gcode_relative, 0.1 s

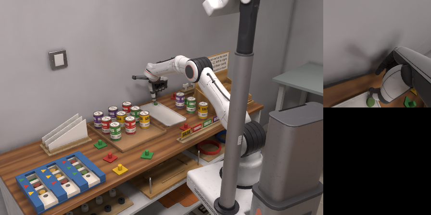R 916 7 41, 16 -11 -98, 82 -54 20, 27, tips 21 32 177, 22 100 178, 8 62 105, -14 57 94, -31 55 84. Base. Camera -713 709 820, 82 -38 -44, -42 -91 0

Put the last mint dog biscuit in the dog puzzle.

G91 G1 X-3.3 Y0.0 Z-1.0 A0.0 B0.0 C0.0 S27.2
